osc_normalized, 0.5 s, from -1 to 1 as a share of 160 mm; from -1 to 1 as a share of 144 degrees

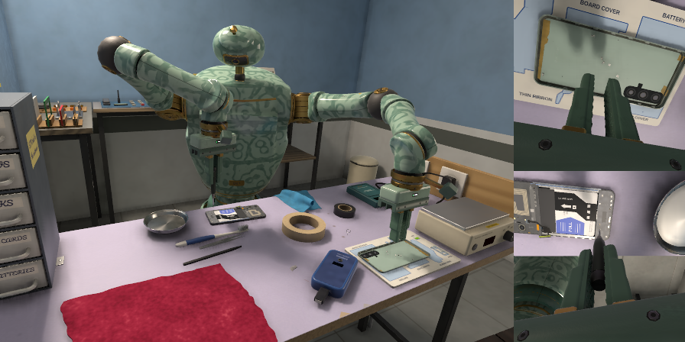R 508 -72 114, 0 -1 -100, 58 -81 1, 11. L 687 360 53, 8 2 -100, 40 -92 1, 12. Base. Camera 1282 -34 419, -94 9 -34, 8 100 5

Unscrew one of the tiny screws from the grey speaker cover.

[0.000, -0.001, 0.014, 0.000, 0.000, 0.000, 1.00, -0.043, -0.135, 0.000, -0.008, 0.017, 0.005, 0.72, 0.000, 0.000, 0.000]
